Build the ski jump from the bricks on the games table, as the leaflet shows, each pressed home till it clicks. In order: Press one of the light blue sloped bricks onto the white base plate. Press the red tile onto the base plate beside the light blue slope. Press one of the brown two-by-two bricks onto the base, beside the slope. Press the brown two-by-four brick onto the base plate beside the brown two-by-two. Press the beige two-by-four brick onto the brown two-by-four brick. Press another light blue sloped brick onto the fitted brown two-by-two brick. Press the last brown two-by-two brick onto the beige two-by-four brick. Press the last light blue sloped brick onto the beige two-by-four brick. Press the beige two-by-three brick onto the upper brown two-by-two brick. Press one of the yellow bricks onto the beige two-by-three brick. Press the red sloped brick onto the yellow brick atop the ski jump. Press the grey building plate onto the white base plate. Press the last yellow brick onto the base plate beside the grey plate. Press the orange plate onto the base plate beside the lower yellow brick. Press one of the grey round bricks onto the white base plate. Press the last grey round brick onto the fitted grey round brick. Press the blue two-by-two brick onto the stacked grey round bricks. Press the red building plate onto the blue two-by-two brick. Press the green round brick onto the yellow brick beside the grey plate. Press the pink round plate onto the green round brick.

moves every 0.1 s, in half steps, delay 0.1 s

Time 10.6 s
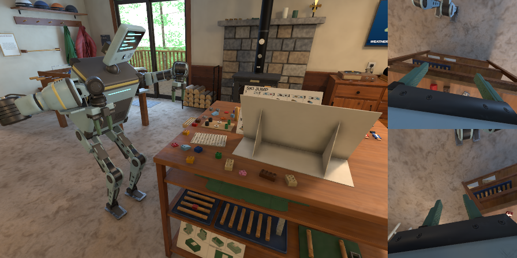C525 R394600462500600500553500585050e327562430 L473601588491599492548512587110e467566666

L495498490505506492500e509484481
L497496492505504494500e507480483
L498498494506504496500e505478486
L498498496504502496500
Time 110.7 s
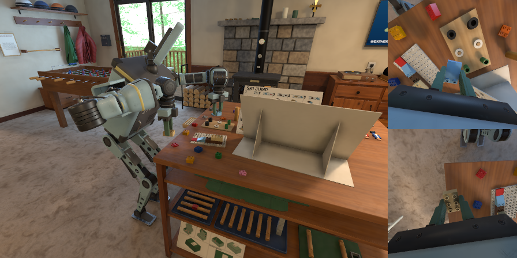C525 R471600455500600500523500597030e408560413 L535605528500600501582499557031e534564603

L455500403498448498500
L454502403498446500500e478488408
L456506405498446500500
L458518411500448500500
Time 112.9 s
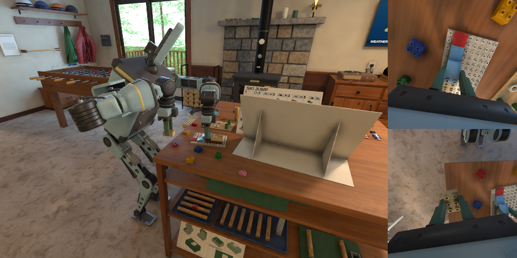C525 R471600455500600500523500597030e408560413 L520624494500600500522500597031e525570571

hold
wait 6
L500502500
L500504500500502500500
L500506500
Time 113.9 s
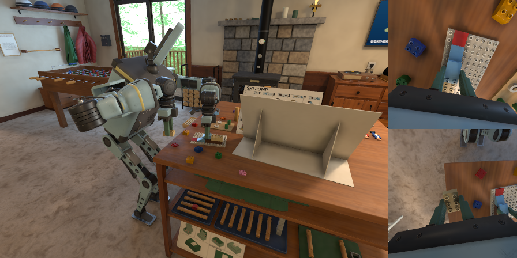C525 R471600455500600500523500597030e408560413 L520624494500600500523500597031e525571571

L500508500
L500512500
L500516500
L500524500
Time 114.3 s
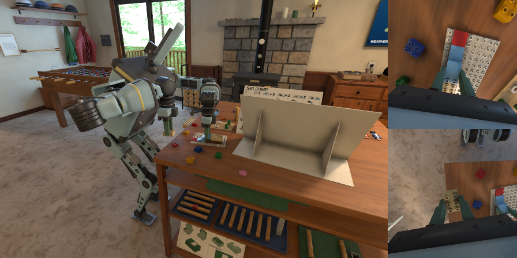C525 R471599455501600500523500597030e408560413 L520625494501600499523500597031e525571571

L500532500
L500534500
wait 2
L502514500
L502496500500500500500
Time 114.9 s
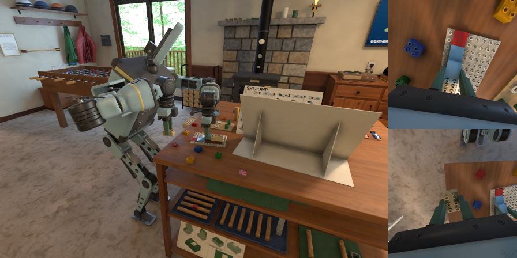C525 R470599455501600500523500597030e408560413 L520625494501600499523500597031e525572571

L502494500
hold
hold
hold
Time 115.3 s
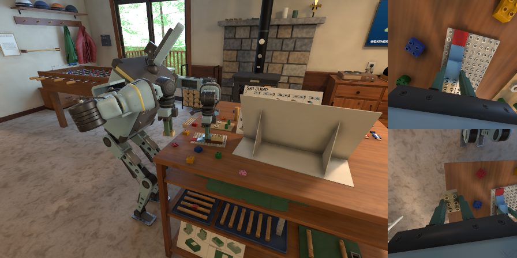C525 R471600455500600500523500597030e408560413 L520624494501600499523501597031e525571571

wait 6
L500502502
L500504502
L500506500
L500510500
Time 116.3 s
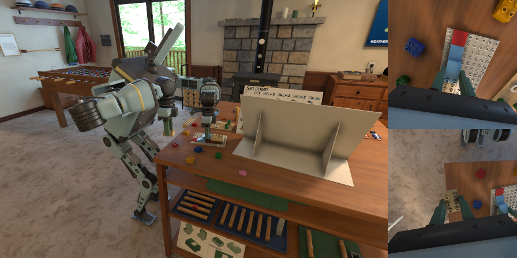C525 R471600455500600500523500597030e408560413 L520625494501600499523501597031e525572571

L498516500
L498522500
L498530500
L498526500
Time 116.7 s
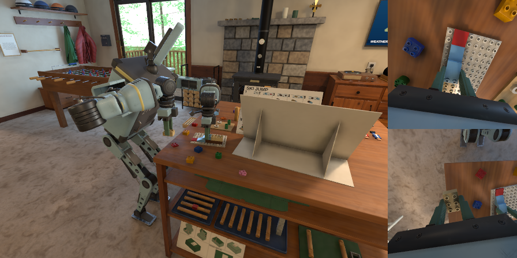C525 R471599455501600500523500597030e408560413 L520626494501600499523501597031e525572571

hold
hold
L500514500e500498498
L500504500500500500519
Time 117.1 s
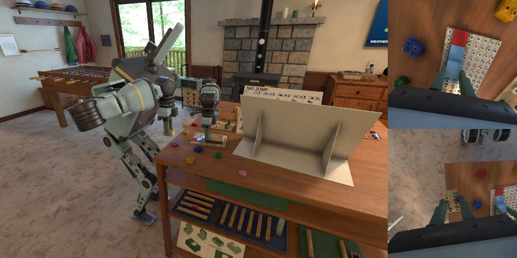C525 R470600455501600500523500597030e408560413 L520626494501600499523501597031e525573571

L500502500
hold
hold
L498496500
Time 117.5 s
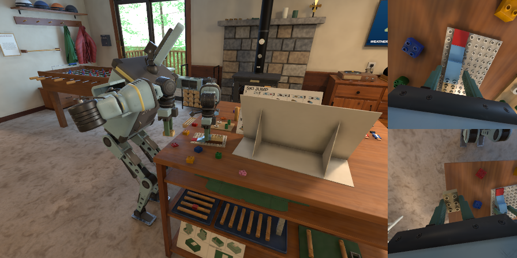C525 R471600455500600500523500597030e408560413 L520626494501600499523501597050e525572571

L500482500
L500462500
L500436500500506500500
L500416500502512500500
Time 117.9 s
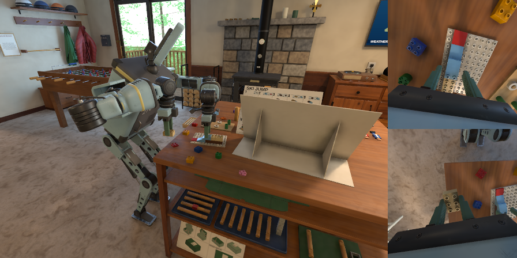C525 R471600455500600500523500597030e408560413 L520620494501600499524501597050e525570571

L500402500502516500500
L500396500500518500500e490442493
L502392500500518500500e486436497
L504392506500518500500
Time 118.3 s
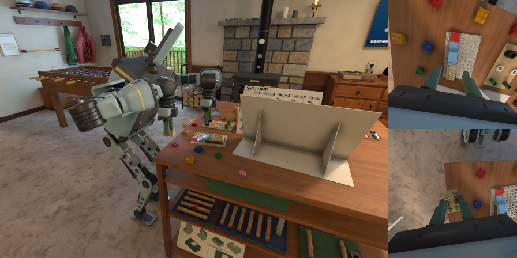C525 R471599455500600500523500597030e408560413 L520598494501600499536501593050e524559570

L507400520502518500500e489440513
L513408541502518500500e496432534
L519430567500518500500e510438563
L524454588500518502500e522460584
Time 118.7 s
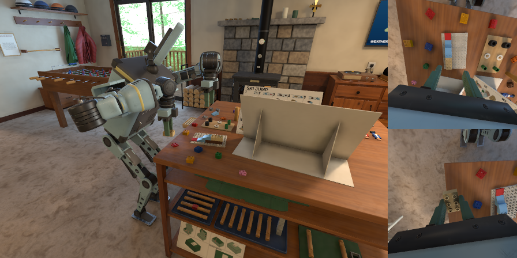C525 R471600455500600500523499597030e408560413 L522577501501600499548500588050e521545573

L529476600502518502500e528482594
L529492602502518500500e525492600
L531500604502518500500e519492606
L533500602502518502500e513498601
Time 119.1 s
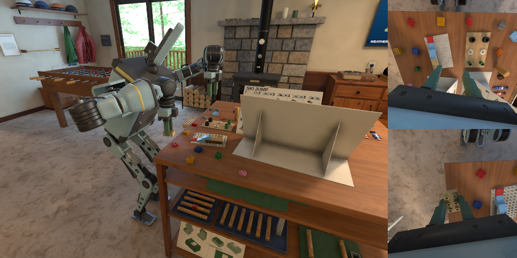C525 R471600455501600500523499597030e408560413 L528573525501600499561500579050e528539599

L541500599500518500500
L552502594500518500500
L566500585502518502500e503516570
L577500573502518502500e494500558
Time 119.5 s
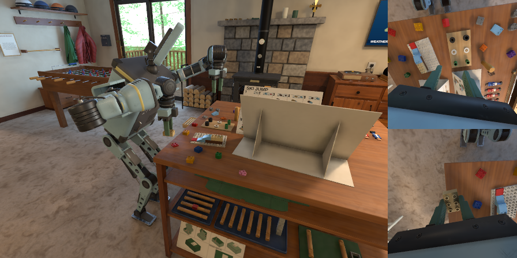C525 R471600455501600500523499597030e408560413 L537573544500600499570501571050e529541615

L586500562502518500500e493498542
L593500554502518498500e499506522
L599500549500518500500e503512508
L599500545500518500500e504508496
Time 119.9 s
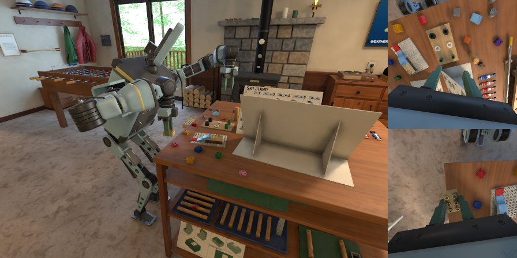C525 R471600455501600500523500597030e408560413 L557572557500600500580500561050e528542624

L599500543500518498500
L599502543500518498500
L597506543502518500500
L597514541502518498500
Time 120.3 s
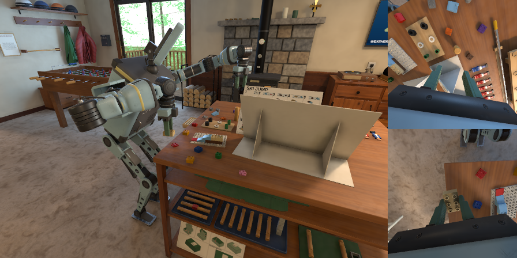C525 R471600455501600500523500597030e408560413 L578573567499600499587501549050e530544622

L588536536500518498500
L576560533500520498500
L553584522500520498500
L531600510500518498500e511544509
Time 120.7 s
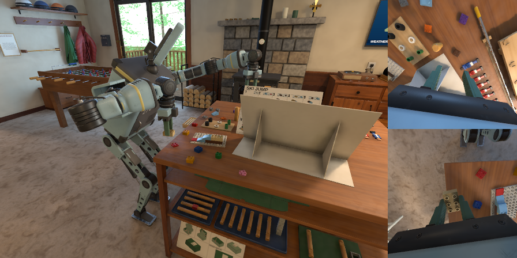C525 R471600455500600500523500597030e408560413 L595582576499600500593501536050e532548613

L514608503500518498500e508546527
L502608502500518500500
L498606500500518500500
L500600498500516500500
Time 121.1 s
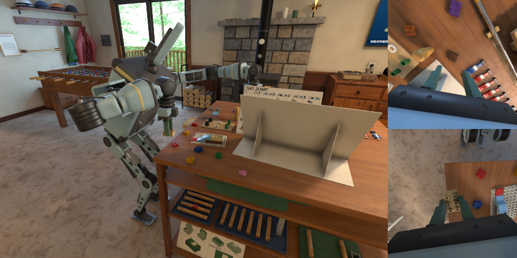C525 R471600455501600500523500597030e408560413 L598608577500600500598500521050e534561618

L500584498500514500500
L498568500500512500500
L500548500
L500532500
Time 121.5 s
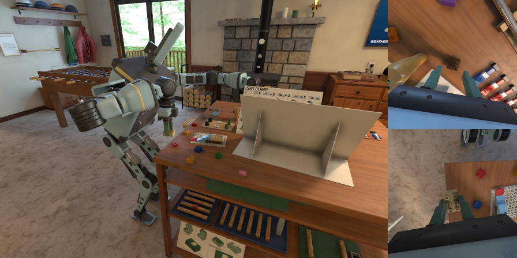C525 R471600455500600500523500597030e408560413 L598623577500600501599500513050e534568619

L500516498
hold
hold
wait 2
L500506504498508500500
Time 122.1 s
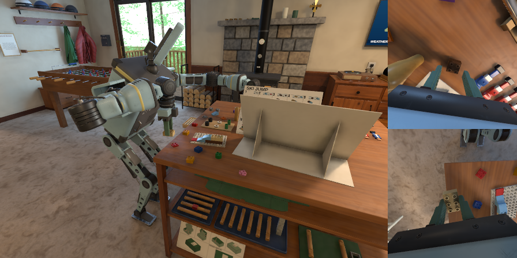C525 R471600455500600500523500597030e408560413 L598626576500600500599500513050e534570619

L501514508498514498500
L501522508500510498500
L502524504500504500500
L500520500
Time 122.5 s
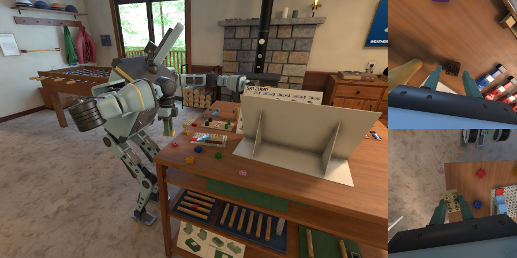C525 R471600455501600500523500597030e408560413 L598629578501600500600499507050e534572620

L500514500
hold
hold
L500500500500500500460
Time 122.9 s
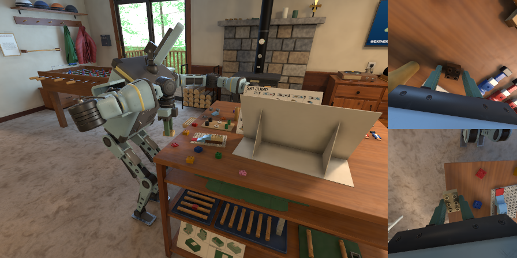C525 R471600455500600500523500597030e408560413 L598631578500600500600500506050e534573620

L500500500500500500460
L500500500500500500460
L500500500500500500467
hold
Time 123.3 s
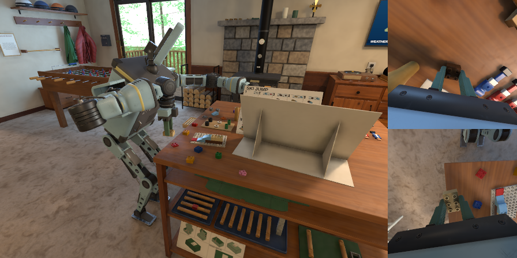C525 R471600455500600500523500597030e408560413 L598631578500600500600500506031e534573620

hold
L500484500
L500462500
L500434500
L500414500500502500500
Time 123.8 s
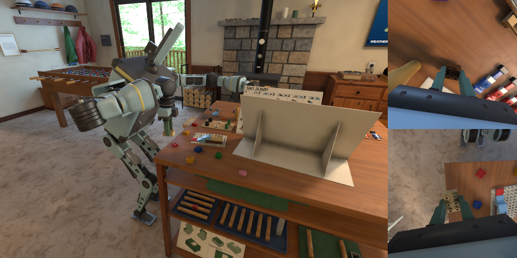C525 R471600455500600500523500597030e408560413 L598628578500600500600500506031e534571620

L500400500500504500500e501446490
L500396500500504500500
L500392498500504500500
L496396498502504500500
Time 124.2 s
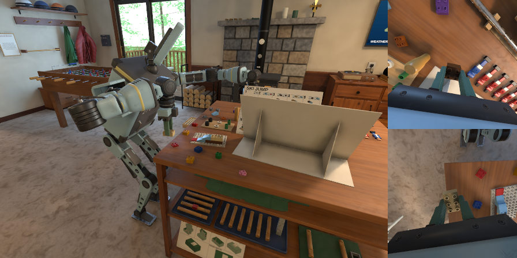C525 R471599455500600500523500597030e408560413 L598607578501600499600499504031e534561619

L482398495502506500500
L462406491
L437426484500504500500e488466535
L415450478500504502500e487474549
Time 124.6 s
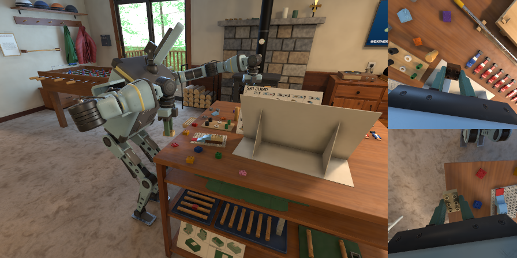C525 R471600455500600500523500597030e408560413 L594585576501600500600499501031e532552617

L403474475500504502500e488484551
L397490475500504502500e487484549
L396500473500504502500e485484543
L396502473500504502500
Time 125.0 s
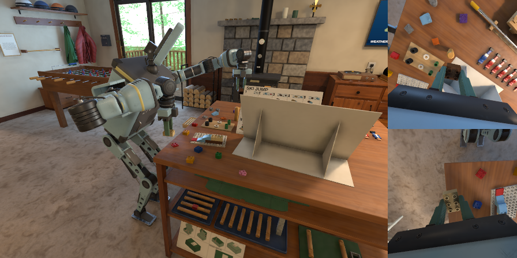C525 R471600455500600500523499597030e408560413 L574578571501600500600499497031e529547629

L396502473500506502500
L394502473
L394502471500504502500
L396500471500504502500e496486498
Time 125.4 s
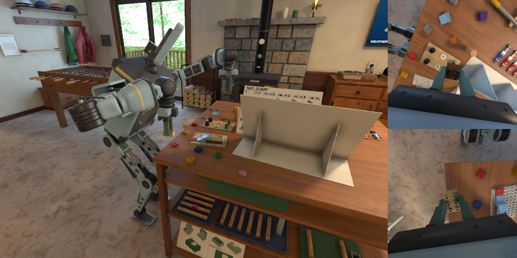C525 R471600455500600500523499597030e408560413 L552578565501600500600499494031e527546634

L398502465500504502500e497480488
L403502455500504502500
L420502436500504504500
L444502416498504504500
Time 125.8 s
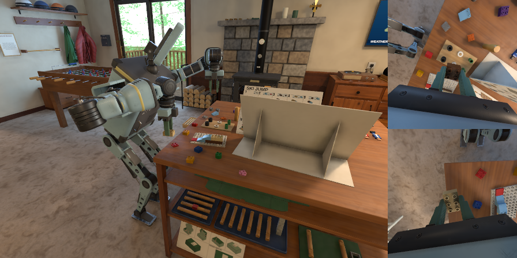C525 R471600455500600500523500597030e408560413 L528578556501600501600499491031e527541628

L475502402498506502500e506482406
L501502396
L519500393500504500500
L529502394500504500500
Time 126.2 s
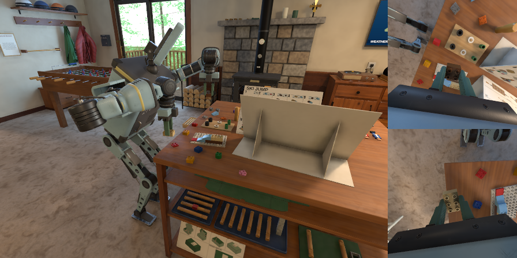C525 R471599455500600500523500597030e408560413 L523578537500600500599500488031e528539612

L531502396498504500500
L531502396498504498500e477498400
L531504396498506498500
L533510396
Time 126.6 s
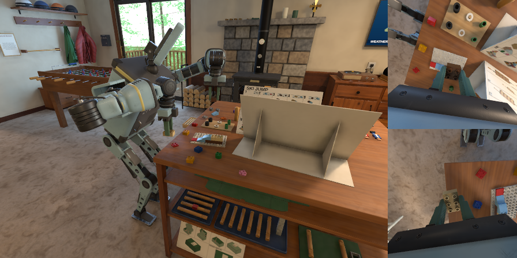C525 R471600455500600500523500597030e408560413 L530578515499600501599501485031e526539589

L530532406498504498500
L526556418498504498500
L520580441498504500500
L512594465500504500500e494546470
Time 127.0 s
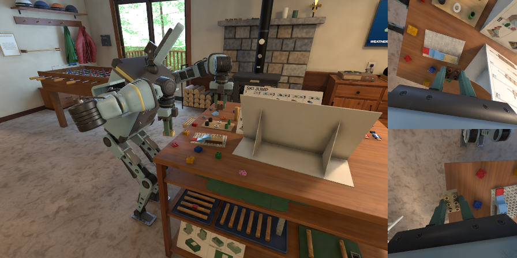C525 R471600455500600500523500597030e408560413 L536586493500600500598500481031e517548565

L507600484500506498500e509548493
Re498500500 L502596494e518554505
L502584500498502500500e519548509
L502568500498502502500
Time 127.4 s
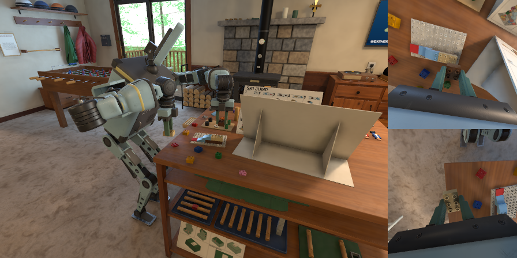C525 R471600455501600500523500597030e408560413 L537605490500600501598500478031e519556564

L500548500
L498532500500502500500
L500516500
hold
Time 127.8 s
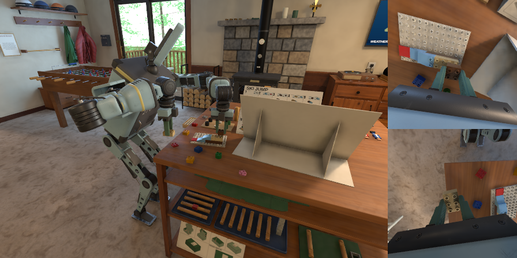C525 R471600455501600500523500597030e408560413 L537617490500600500597500476031e520562564

hold
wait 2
L498504502500498500500
L496508504
L496508504
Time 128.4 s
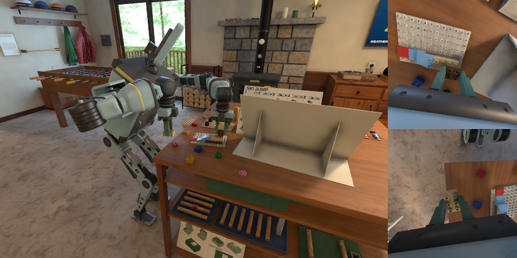C525 R471600455500600500523500597030e408560413 L537617490500600500597500477031e521563565

hold
hold
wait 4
L500500498
hold
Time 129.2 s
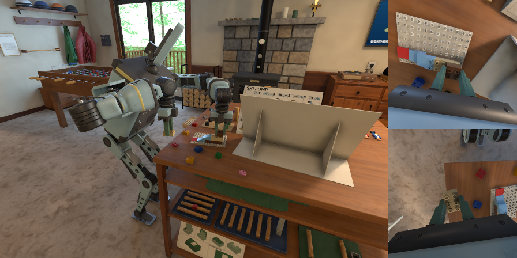C525 R471600455500600500523500597030e408560413 L537618490500600500597500477031e521563565

L500504498
L500506500
L500512500
L500516500
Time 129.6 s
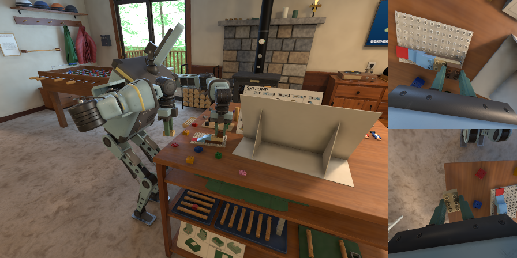C525 R471600455500600500523500597030e408560413 L537619490500600500597500477031e521563565

L500522500
L500530500
L500528500
hold
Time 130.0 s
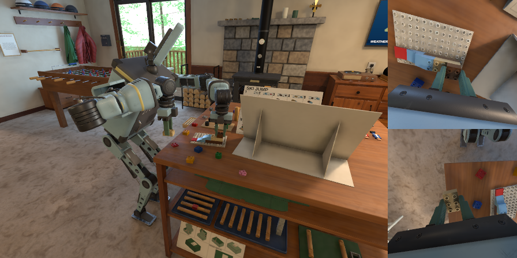C525 R470599455501600500523500597030e408560413 L537620490500600500597500477031e521564565

hold
L500514500
L500504500500500500520
L500502500
hold
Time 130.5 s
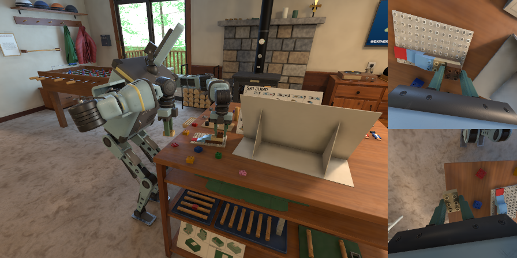C525 R471600455500600500523500597030e408560413 L537621490500600500597500477051e521565565

hold
L500496500
L500484500
L500470502500498500500
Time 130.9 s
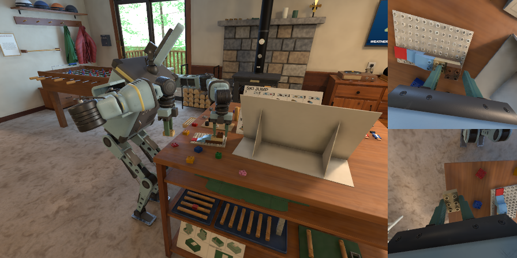C525 R471600455501600500523500597030e408560413 L537620490500600500597500477051e521564565

L501452518500484500500e507464517
L503444540500468500500
L503456568500454500500
L504476590502448500500
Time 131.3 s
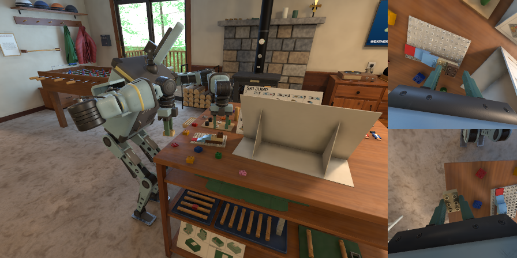C525 R471600455501600500523499597030e408560413 L537610496501600499600499493051e523558570

L505486601500446500500
L505494605500446500500e529482604
L505500605502446502500e521486606
L503500602502446502500e513488601
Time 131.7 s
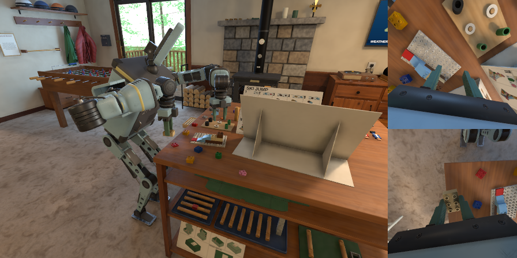C525 R471600455500600500523499597030e408560413 L538607518501600499594499534051e531554591

L503500602500446500500
L503502604500446500500
L505498603500446502500
L505500603502444502500
